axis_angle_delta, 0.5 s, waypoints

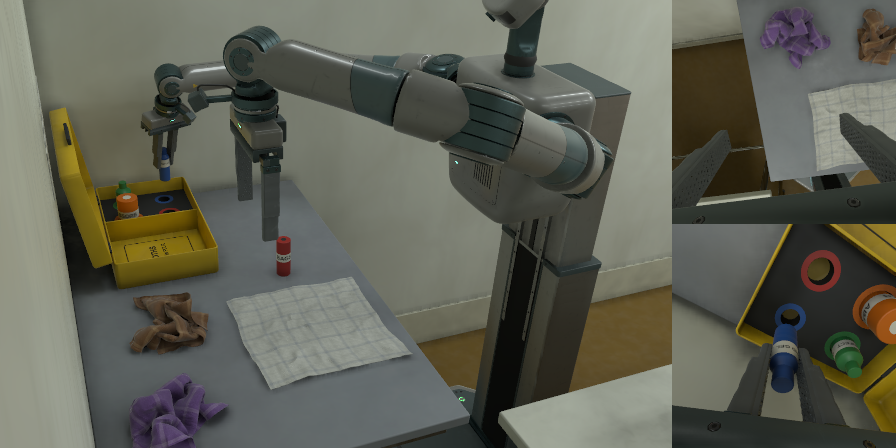R 685 -694 153, 10 -23 -97, 93 37 0, 29. L 679 211 465, 0 0 -100, 0 -100 0, 128. Base. Camera 973 1223 1045, -34 -80 -49, -93 37 4

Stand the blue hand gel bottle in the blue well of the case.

right position: 0.8 -0.3 -1.6; rotation: -0.88 -0.47 0.03 0.7; gripper: 2.5
left position: -0.1 0.0 0.1; rotation: -0.99 0.16 -0.03 0.1
base: 0.0 0.0 0.0
